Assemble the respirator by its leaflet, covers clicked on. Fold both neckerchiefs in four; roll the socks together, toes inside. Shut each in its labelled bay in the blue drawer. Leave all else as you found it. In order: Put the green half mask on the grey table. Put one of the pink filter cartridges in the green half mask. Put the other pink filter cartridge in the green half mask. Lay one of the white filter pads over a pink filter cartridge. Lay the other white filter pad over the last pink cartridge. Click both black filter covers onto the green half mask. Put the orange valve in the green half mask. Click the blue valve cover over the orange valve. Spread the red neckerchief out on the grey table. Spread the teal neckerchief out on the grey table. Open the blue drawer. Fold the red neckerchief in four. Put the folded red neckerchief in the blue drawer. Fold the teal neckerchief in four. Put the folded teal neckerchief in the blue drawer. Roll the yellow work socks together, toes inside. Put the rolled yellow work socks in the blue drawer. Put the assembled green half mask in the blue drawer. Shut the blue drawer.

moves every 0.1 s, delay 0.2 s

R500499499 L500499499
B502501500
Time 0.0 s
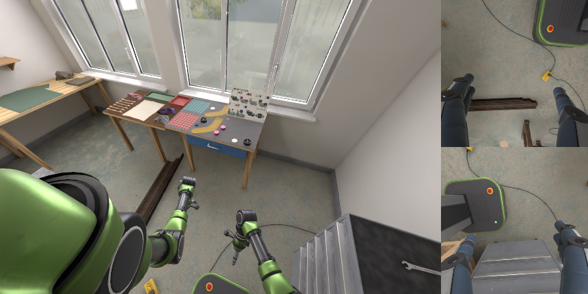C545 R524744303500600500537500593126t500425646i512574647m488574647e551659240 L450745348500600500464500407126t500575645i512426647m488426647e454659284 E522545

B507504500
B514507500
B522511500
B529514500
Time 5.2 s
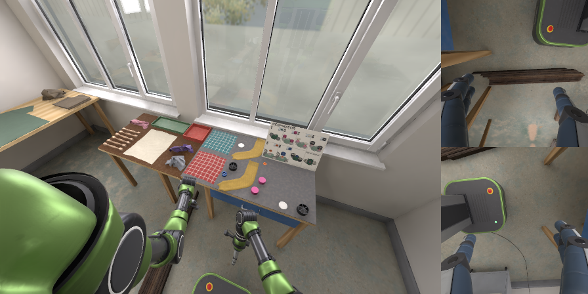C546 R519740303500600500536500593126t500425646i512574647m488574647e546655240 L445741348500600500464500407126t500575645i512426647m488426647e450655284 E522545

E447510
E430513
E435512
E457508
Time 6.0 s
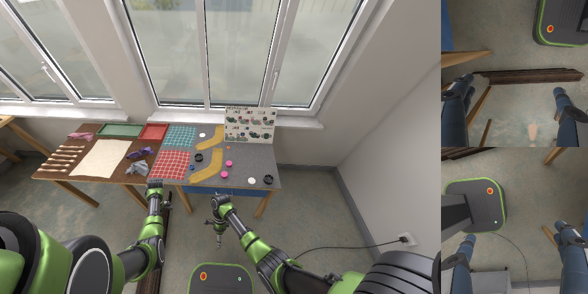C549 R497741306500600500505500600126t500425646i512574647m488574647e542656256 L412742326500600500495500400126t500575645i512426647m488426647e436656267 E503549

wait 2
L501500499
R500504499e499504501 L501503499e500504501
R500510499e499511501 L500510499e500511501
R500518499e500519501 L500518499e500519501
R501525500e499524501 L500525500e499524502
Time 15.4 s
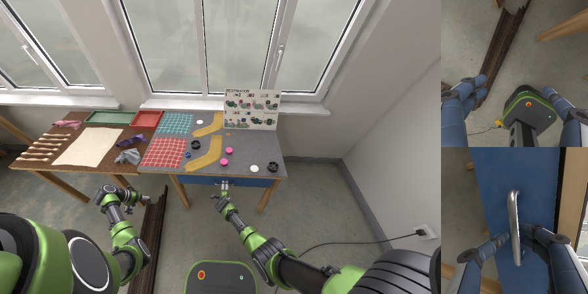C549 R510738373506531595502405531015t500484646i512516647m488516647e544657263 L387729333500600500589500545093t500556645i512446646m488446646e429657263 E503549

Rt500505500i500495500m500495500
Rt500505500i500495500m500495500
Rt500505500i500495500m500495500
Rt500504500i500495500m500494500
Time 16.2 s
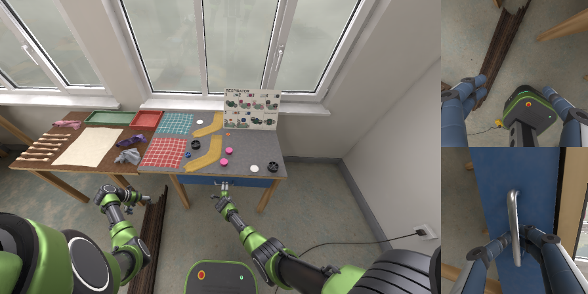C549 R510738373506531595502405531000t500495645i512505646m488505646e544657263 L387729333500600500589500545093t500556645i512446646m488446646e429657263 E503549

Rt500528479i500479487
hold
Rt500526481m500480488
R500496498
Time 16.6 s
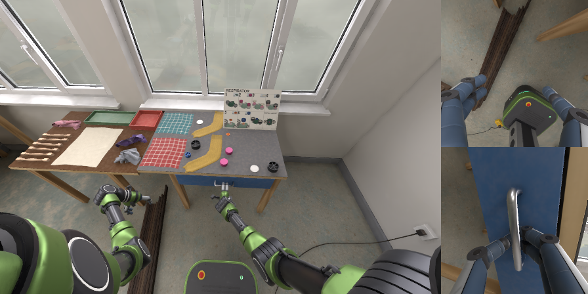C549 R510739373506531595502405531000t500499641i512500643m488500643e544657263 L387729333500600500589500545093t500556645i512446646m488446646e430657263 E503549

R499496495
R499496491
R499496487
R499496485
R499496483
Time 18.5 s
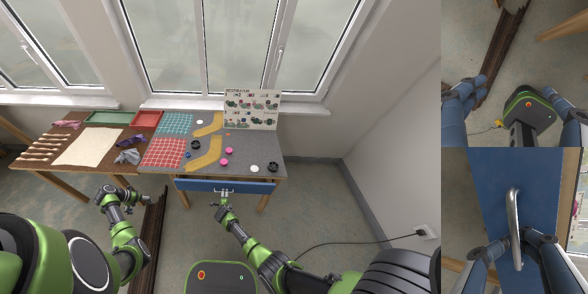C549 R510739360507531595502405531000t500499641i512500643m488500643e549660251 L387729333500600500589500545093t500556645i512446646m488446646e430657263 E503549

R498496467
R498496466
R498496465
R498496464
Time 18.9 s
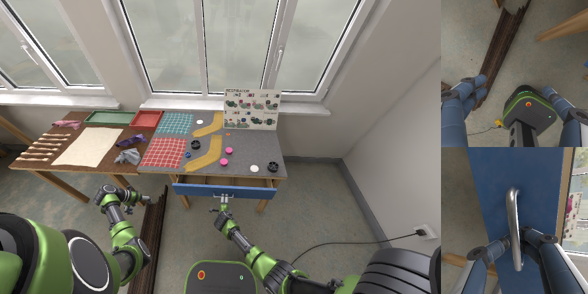C549 R509739351506531595502405531000t500499641i512500643m488500643e553661244 L387729333500600500589500545093t500556645i512446646m488446646e429657263 E503549

R498497464
R498497464
R498496465500499500500
R498497468
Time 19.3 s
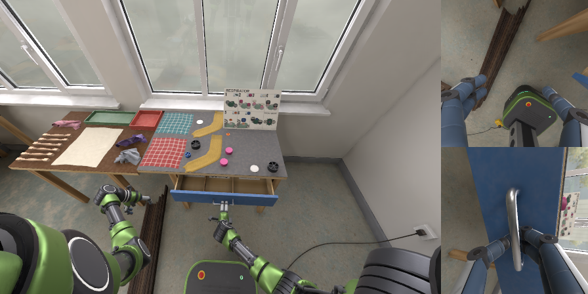C549 R508739339506531595502405531000t500499641i512500643m488500643e559661238 L387729333500600500589500545093t500556645i512446646m488446646e429657263 E503549

R498497471
R498497476
R499497481
hold
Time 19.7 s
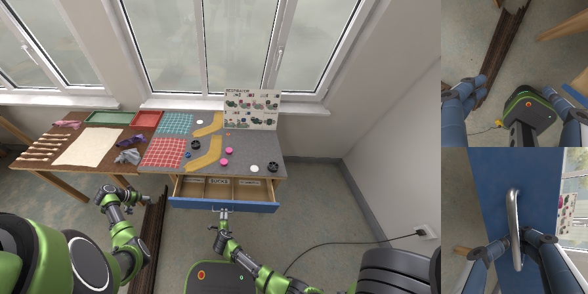C549 R508739329506531595502405531000t500499641i512499643m488500643e563661234 L387729333500600500589500545093t500556645i512446646m488446646e429657263 E503549

hold
R500497497
hold
hold
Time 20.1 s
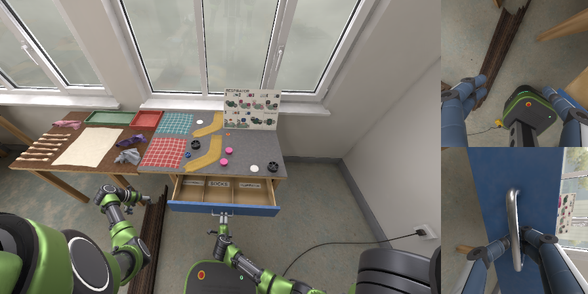C549 R508739326505531595502405531000t500499641i512499643m488499643e564661234 L387729333500600500589500545093t500556645i512446646m488446646e429657263 E503549

R500497496
R500497494
R500497492
R499497491
R499497491
R499497491
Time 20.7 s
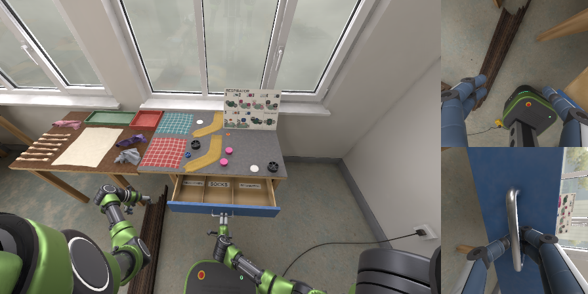C549 R508739325505531595502405531000t500499641i512499643m488499643e565661233 L387729333500600500589500545093t500556645i512446646m488446646e429657263 E503549

R500497491
R500497491
R499497490
R499497490
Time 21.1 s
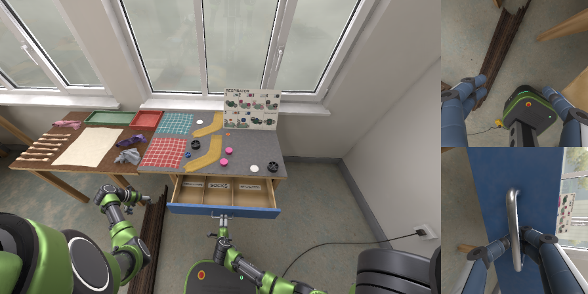C549 R507739322505531595502405531000t500499641i512499643m488499643e566661233 L387729333500600500589500545093t500556645i512446646m488446646e429657263 E503549

R499497491
R500497491
R499497491
R499497491
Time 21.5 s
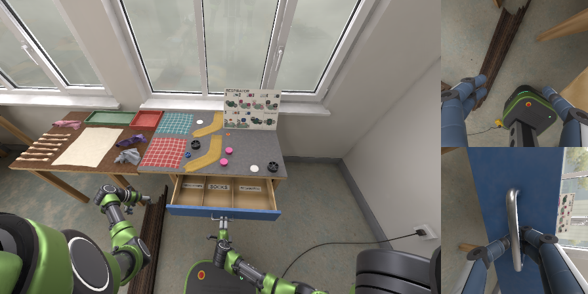C549 R507739320506531595502405531000t500499641i512499643m488499643e567660232 L387729333500600500589500545093t500556645i512446646m488446646e429657263 E503549

R499497491
R500497491
R500497490
R499497490
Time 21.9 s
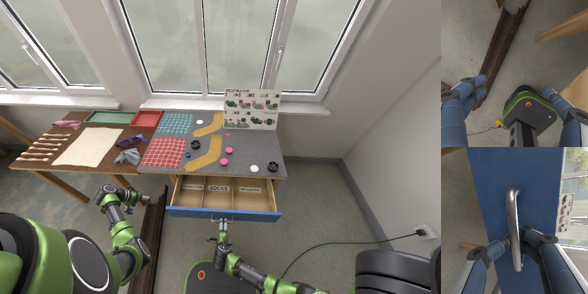C549 R507739317505531595502405531000t500499641i512499643m488499643e569660232 L387729333500600500589500545093t500556645i512446646m488446646e429657263 E503549

R499497490
R499497491
R499497491
R499497491
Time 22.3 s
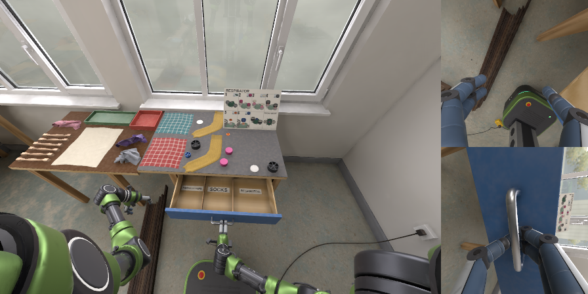C549 R507739315505531595502405531000t500499641i512499643m488499643e570660232 L387729333500600500589500545093t500556645i512446646m488446646e429657263 E503549

R499497491
R499497491
R500497491
R500497490
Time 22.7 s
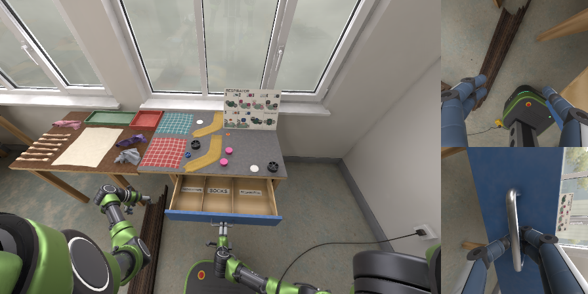C549 R507739312505531595502405531000t500499641i512499643m488499643e571660232 L387729333500600500589500545093t500556645i512446646m488446646e429657263 E503549

R499497490
R499497490
R499497491
R499497491
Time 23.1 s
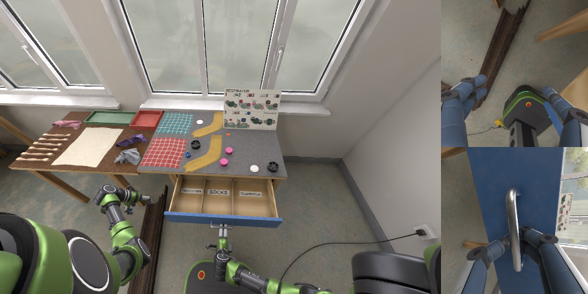C549 R507739310505531595502405531000t500499641i512499643m488499643e572660232 L387729333500600500589500545093t500556645i512446646m488446646e429657263 E503549

R499497491
R499497491
R499497490
R499497490
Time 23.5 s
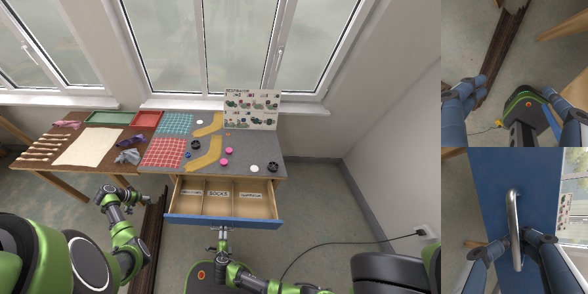C549 R506739307505531595502405531000t500499641i512499643m488499643e572660233 L387729333500600500589500545093t500556645i512446646m488446646e429657263 E503549

R499497491
R499497491
R499497491
R499497491
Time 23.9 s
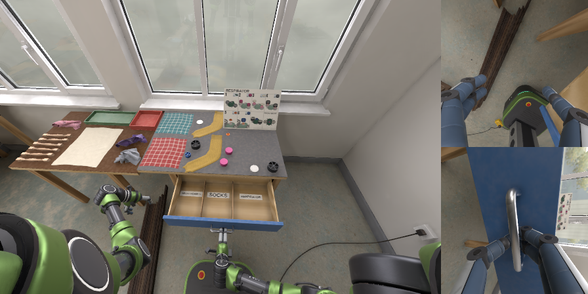C549 R506739305505531595502405531000t500499641i512499643m488499643e573660233 L387729333500600500589500545093t500556645i512446646m488446646e429657263 E503549

R499497490t500527480
R500499499500500500500
hold
hold
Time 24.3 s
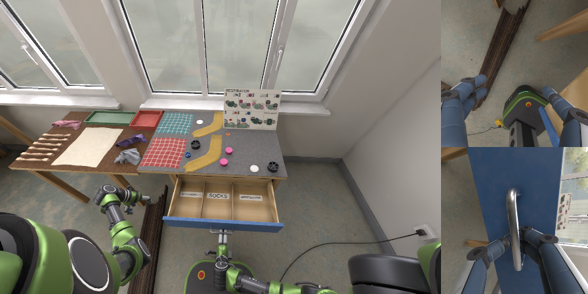C549 R506739303505531595502405531000t500499642i512500643m488500643e574660233 L387729333500600500589500545093t500556645i512446646m488446646e429657263 E503549

hold
hold
hold
E510497
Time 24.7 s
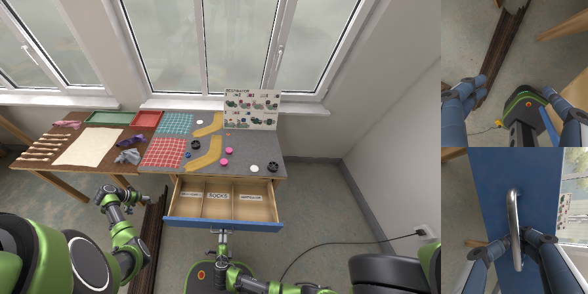C549 R506739304505530595502405530000t500499641i512500643m488500643e573660233 L387729333500600500589500545093t500556645i512446646m488446646e429657264 E503549

E531491
E561483
E593474
E621466
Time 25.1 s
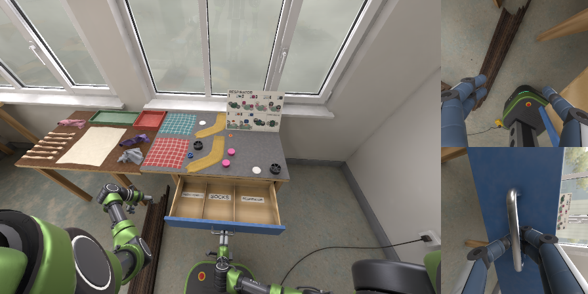C549 R508739304507530595502405530000t500499641i512500643m488500643e573660232 L389729336500600500590500543093t500556645i512446646m488446646e430657265 E507548

E642459
Rt500526480 E654456
Rt500525480i500482488m500482488 E655455
E647458
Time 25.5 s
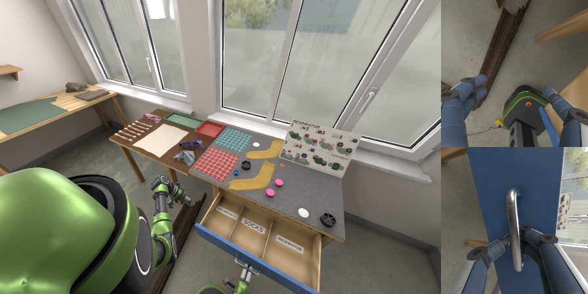C542 R534735298545530584514405527000t500499641i512500643m488500643e565656205 L438726374500600500600500503093t500556645i512446646m488446646e447654293 E537539

Rt500524480i500483488 E629463
Ri500483489m500483489 E603471
Rt500523481i500484489m500484489 E570480
hold
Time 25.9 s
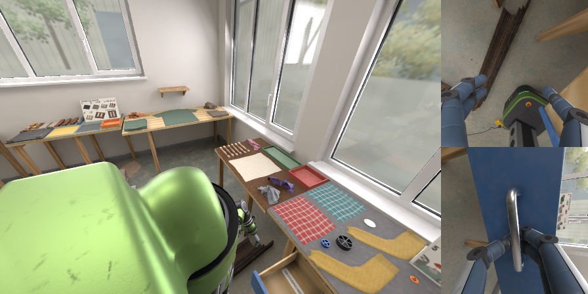C532 R569745257587530540528405513000t500499641i512499642m488499643e537666164 L539735376500600500581500442093t500556645i512446646m488446646e497663306 E573529

Rt500522481m500485489
Ri500486490
Rm500486490
Rt500521482i500487491
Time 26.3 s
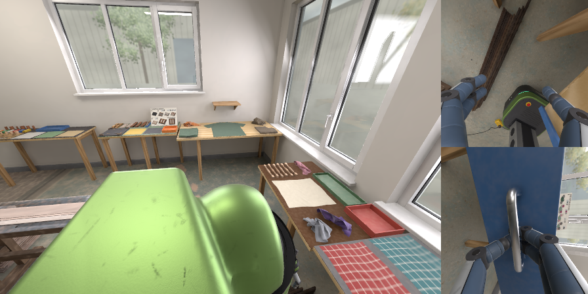C526 R575746236595530512530405504000t500499640i512499642m488499642e518667158 L582736359500600500560500420093t500556645i512446646m488446646e521664305 E583526

Rm500487491
hold
Rt500520483i500488492m500488492 E497500
E485500
E466500
E444500
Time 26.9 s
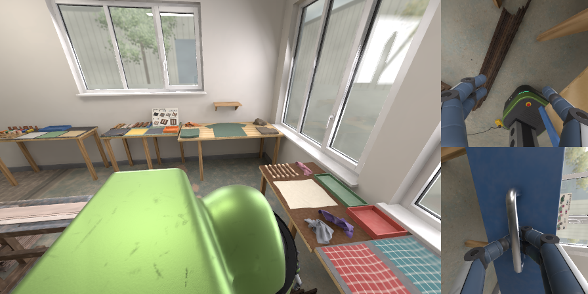C525 R576746236595530511530405504000t500499638i512499641m488499641e517667158 L583736358500600500560500420093t500556645i512446646m488446646e522664305 E582526

Rt500520483 E421500
E398500
E378500
E360500
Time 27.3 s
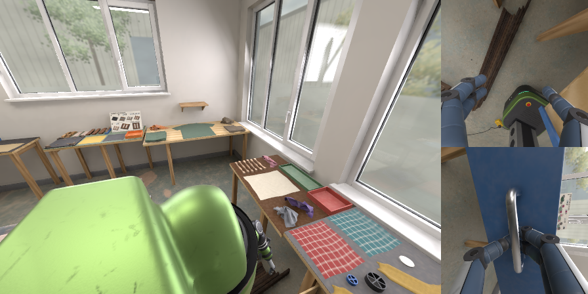C526 R572746251590530530529405510000t500499638i512499641m488499641e531667162 L555736372500600500575500433093t500556645i512446646m488446646e506664307 E565526

E344500
E332500
E323500
E318500
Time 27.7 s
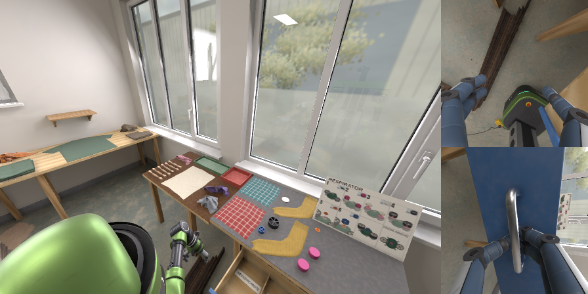C525 R545744285560530574519405523000t500498638i512499641m488499641e557665188 L466735379500600500599500483093t500556645i512446646m488446646e459663298 E528526

E316500
E318500
E324500
E333500
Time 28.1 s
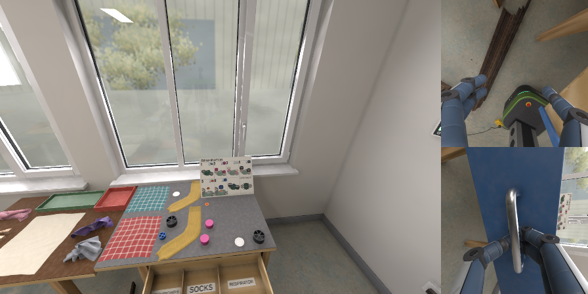C526 R491745303490530595497405530000t500498638i512499641m488499641e569666243 L369736312500600500581500559093t500556645i512446646m488446646e422664250 E482526

E345500
E360500
E379500
Rt500520484 E399500
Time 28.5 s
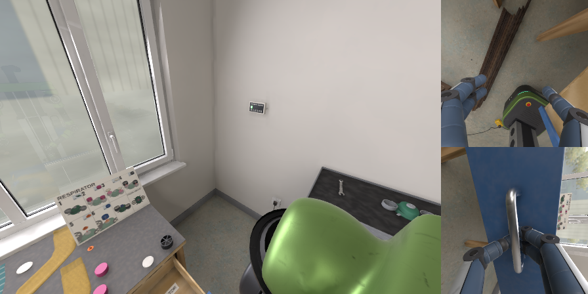C525 R444745276428530562477405520000t500498638i512499641m488499641e542666286 L349736199500600500519500598093t500556645i512446646m488446646e430663190 E438526

E422500
E446500
E469500
hold
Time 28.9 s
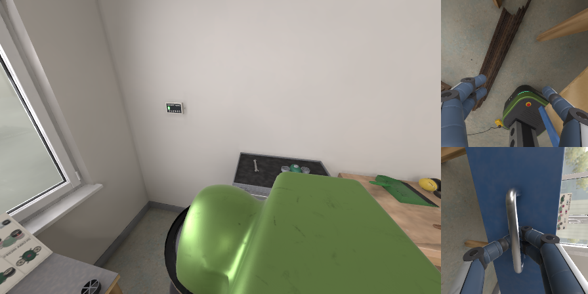C526 R424747243407530522471405507000t500498638i512499641m488499641e506668296 L375738131500600500472500596093t500556645i512446646m488446646e451665160 E420526

hold
hold
hold
hold
hold
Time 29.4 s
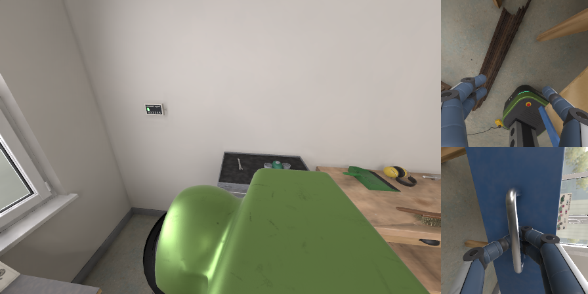C525 R422744237406530513470405504000t500498638i512499641m488499641e498665298 L384735121500600500462500593093t500556645i512446646m488446646e457663157 E417526

R502499501t500521484i500487492m500487492
R496499501t500522484i500486492m500486492
R487498502t500523485m500485492
R476498504i500485492
R468499505t500483507i500509506m500509506
R505500500i500507506m500507506
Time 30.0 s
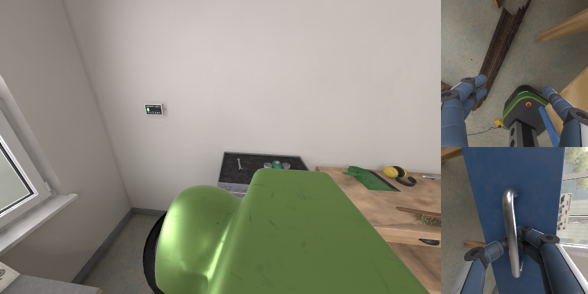C525 R417744237406530512470405504000t500501638i512499641m488499641e498665297 L384735120500600500462500593093t500556645i512446646m488446646e456663157 E417526

Rt500489505i500509504m500509504
Rt500509496i500495497m500495497
R507500501t500527485i500480488m500480488
Rt500530480i500475485m500474484
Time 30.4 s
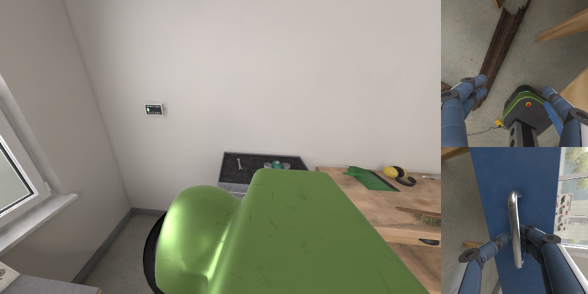C525 R418744237406531512470405504000t500490643i512507646m488507646e498666297 L383735121500600500462500593093t500556645i512446646m488446646e456663157 E417526

Rt500525483m500479487
Rt500523485i500482489
R501498500t500493505i500504503m500504503
R499498500t500505499i500494498m500494498
R497498501t500518489i500484491m500483491
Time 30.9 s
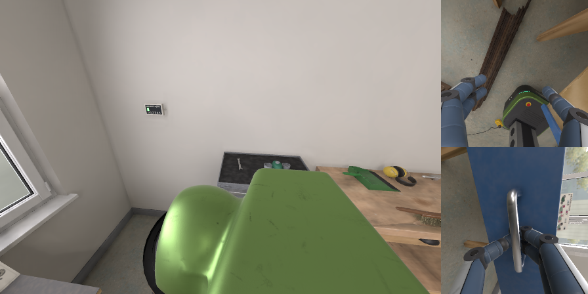C525 R418744237406531513470405504000t500498639i512499642m488499642e498665297 L384735121500600500462500593093t500556645i512446646m488446646e456663157 E417526

R495499502t500498501i500499500m500499500
R494499501t500509495i500491495m500491495
R496499501t500520486i500482488m500482488
Rt500525483i500478486m500478486
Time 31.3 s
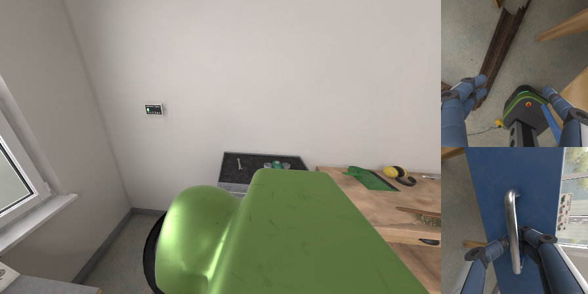C525 R417744237406531513470405504000t500496641i512500644m488500644e498666297 L383735121500600500462500593093t500556645i512446646m488446646e456663157 E417526

Rt500523484
Rt500521485
R495499501t500512491i500490493m500490493
R487499502t500492501i500511501m500511501
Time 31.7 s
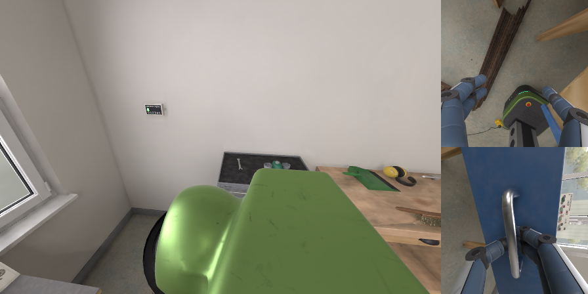C525 R416744237406531513470405504000t500500639i512497642m488497642e498666297 L383735121500600500462500593093t500556645i512446646m488446646e456663157 E417526

R478499504t500474505i500525504m500524504
R470499505t500471506i500527505m500531505
R464499505t500474506i500528506m500529506
R460499505i500523503m500523503
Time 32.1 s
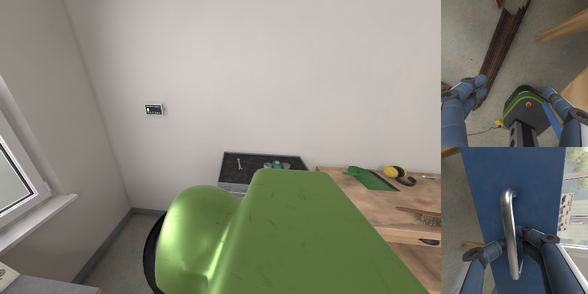C525 R412744238406531513469405504002t500487641i512507643m488506643e498666294 L383735121500600500462500593093t500556645i512446646m488446646e456663157 E417526

R459499505i500517502m500517502
R459499505t500499501i500513501
R460499506t500500501
R460499506i500505500
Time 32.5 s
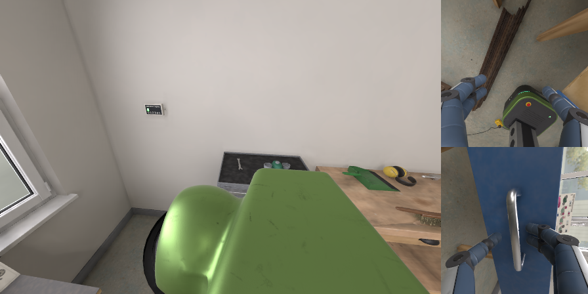C525 R398744240406531513470405504044t500470645i512530647m488530647e495666288 L383735121500600500462500593093t500556645i512446646m488446646e456663157 E417526

R460499506t500501500i500502500m500503500
R460499506t500501500i500501500m500501500
R460499506t500501500i500499500m500501500
R460499506i500498501m500499500
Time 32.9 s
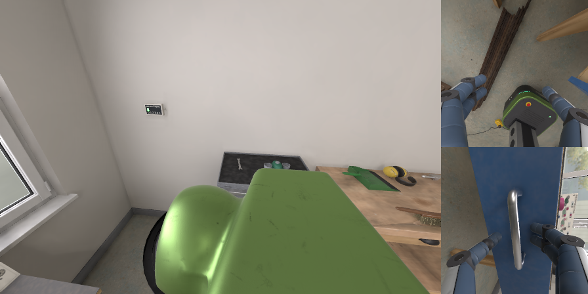C525 R385744242406530512470405504046t500470645i512534646m488533647e489667282 L383735121500600500462500593093t500556645i512446646m488446646e456663157 E417526

R459500507i500497501m500498500
R460500507i500497501
R462500506i500497500m500497500
R466500505i500497500m500497500
